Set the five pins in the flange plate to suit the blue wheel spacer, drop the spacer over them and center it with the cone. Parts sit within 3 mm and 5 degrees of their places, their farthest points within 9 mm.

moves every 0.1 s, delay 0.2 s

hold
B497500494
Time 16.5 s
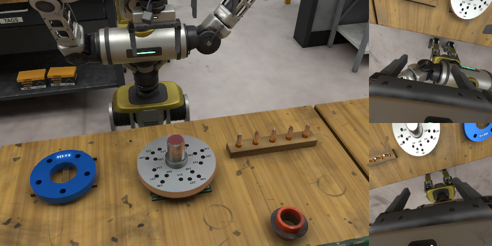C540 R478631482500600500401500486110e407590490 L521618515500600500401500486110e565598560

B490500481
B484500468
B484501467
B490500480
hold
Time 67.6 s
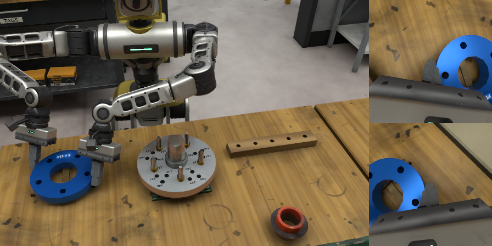C540 R382705440484587453406500533000e337643511 L432705423483587453406500533000e509646472

R511492496499498498500 L489492506
R513483497 L491483507
R523470498 L500471508
R534463499e512479484 L512464509501504504500
R543464499498498498500e518474477 L521465509501504504500
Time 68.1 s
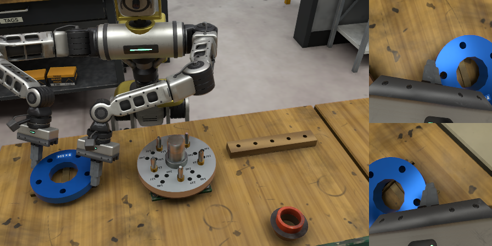C540 R384703440484587453406500534000e337642510 L432703422485587453405501532000e508645472

R548468499e522474474 L525469509
R550471500498498497500e527474473 L527471509501504503500
R551472500498498497500 L529473509
R552473500 L530474509
R553474500 L530476509500504503500
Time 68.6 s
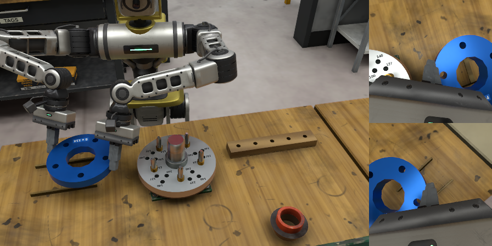C540 R401688441483587454406500535000e347630499 L450687423484587453405501533000e526636474

R553476500497499497500 L530477509
R554477500 L530477508501504503500
R554477500e541479483 L531477508
R554477500e541480487 L531479509501505503500
R554478500497498497500 L532479509
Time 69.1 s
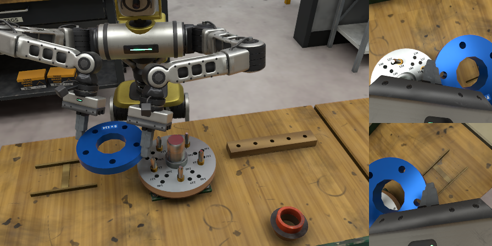C540 R425677443482587454407499536000e366619486 L473676424484587453406501533000e547633481

R555479500 L532480508
R556480500 L532482508e527499522
R556483500498498497500 L533484508501504503500e526500523
R555488501 L532489508
R553494501497498496500 L529494508
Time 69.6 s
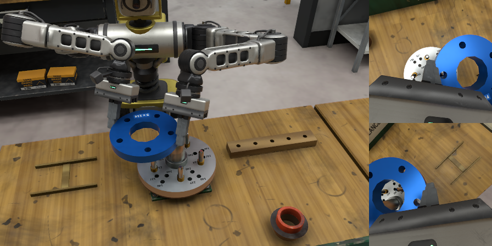C540 R449668444481587454407499537000e388611481 L497667426483587453406500535000e564633493

R541502500 L517503507
R527507499 L504509506
R516506498498498496500 L493508506
R511503497 L488503506501504502500
hold
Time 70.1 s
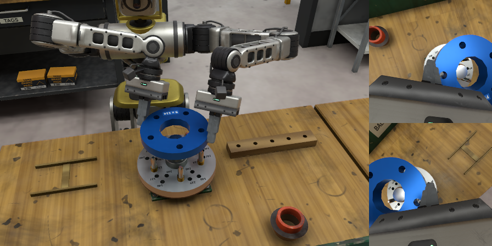C540 R467668446481587454407499537000e406611478 L515668427482587453406500535000e574637502

hold
L486498506
hold
R509496498498498497500 L486499506
R509500500498499498500 L485503507501505504500
R508506501 L484509507
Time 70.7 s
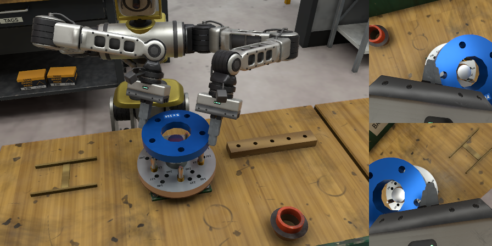C540 R468670446481587455407499538000e407612478 L516669427483587453406501535000e574637503

R509514500 L485515507501505504500
R509518498 L486519506
R510517498 L486518506
R510513498 L486515506
R510510498 L487511506
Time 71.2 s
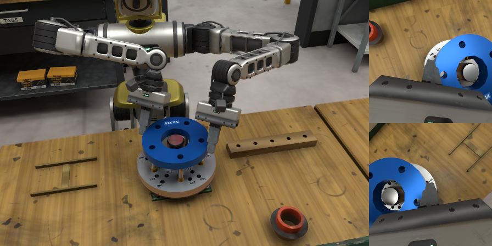C540 R467678446480587455408498539000e408615476 L515678427481587454407499537000e576640503

R510508498 L487509506
R510508498 L486509506
R509507498e505501500 L486509506
R509507497 L486509506
R510507497 L487508506
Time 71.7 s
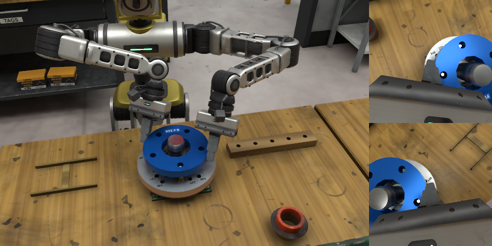C540 R467685447479587455408498539000e409618474 L515685427481587454407499537000e576644503

R510507497 L487508506e499499499
R510505498 L487507506e499498499
R509501498 L486502506e499502498
L486500506e499502498
R510498497498498497500 L487500506501503503500
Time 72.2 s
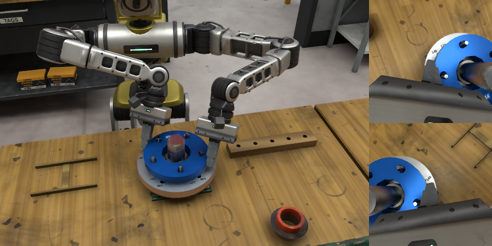C540 R467690447480587455408499538000e410620474 L515690427481587454407499537000e576645504

hold
R509498497 L487500505
R505497498 L491499503
R501497500 L495499502
R498496501 L499498500
R495495502 L502496499
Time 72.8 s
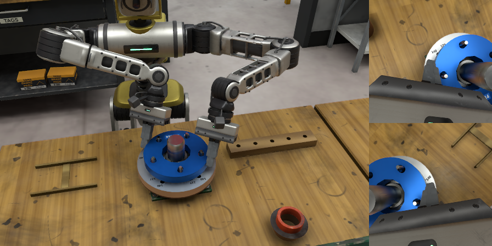C540 R467690447480587454408499538000e410620474 L515690427480587454407499538000e577645504

R496493502 L503491499
R498491501 L504487498500499501500
R496486501 L511487491500495500500
R493483502500500500540 L521491482500491499540
R486482504500500500540 L531496474500487499540
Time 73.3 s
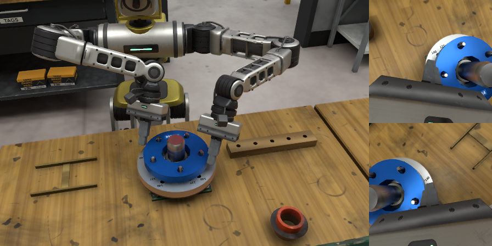C540 R466688448483586453407502537000e406618474 L516687427478586455408497539000e577645504

R480483506500500500540 L539499468500484499540
R477486507500500500540 L543502465500483499540
R475488507500500500540 L544503465500483499539
R474489507500500501530 L543504465500483499500
R474489507 L543505465499483499500
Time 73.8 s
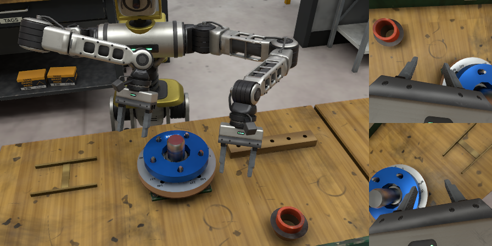C540 R457679450483586452407502537080e397613478 L534685412491587451401498515078e575644501

R474490508 L543507465499482498500e482499481
R474491508 L542508467500483498500
R475493507 L535508472499485499500
R478493506 L527511478499488499500
R484495505e484498510 L515511487499493499500
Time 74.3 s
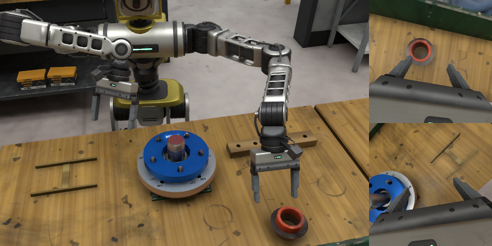C540 R443673454483586452407502536110e382611483 L557688394508587451402500483088e566644492

R490497503e490498507 L505509495
R495498502e495499504 L501505499
L500502500500500500500
hold
hold
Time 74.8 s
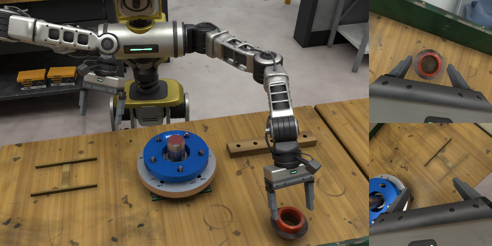C540 R435671456483586452407501537110e374611487 L565693388514586452404500471088e560647487

L500509499
L500517499
L500519499
L500515499
L500508500
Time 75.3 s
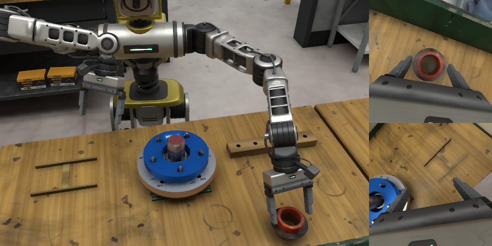C540 R435671456482586452407501537110e374611487 L565698388514587452404500471088e560649486

hold
hold
L500500500500500500460
L500500500500500500460
L500500500500500500460
L500500500500500500490
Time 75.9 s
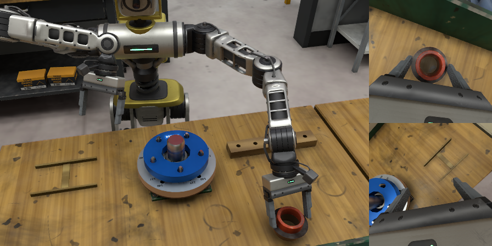C540 R435671456482586452407501537110e374611487 L565701388514587452404500471077e560651486

L500499500500500500490
L500491501500500500490
L497481502
R500500500 L487468508
L474459517
L467461523
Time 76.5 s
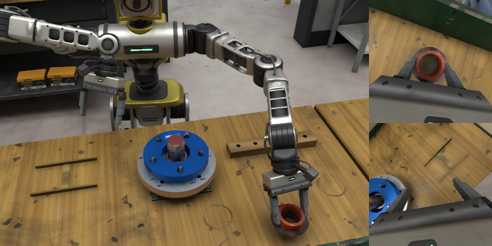C540 R435671456482586453407501537110e374611487 L564697388514587453404500471068e560649486

L463466525
L461472527
L459473528
L458475529e501484505
L458475529e498483503
